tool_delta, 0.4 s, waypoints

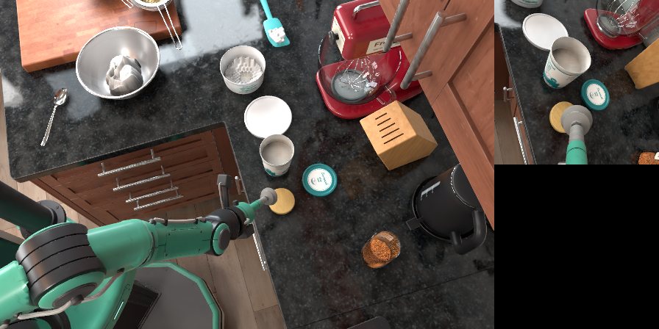R 1 1045 325, 43 74 52, 88 -47 -5, 40. Camera 1184, -5 93 36, 100 5 0

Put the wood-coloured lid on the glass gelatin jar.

R479489558527473498500
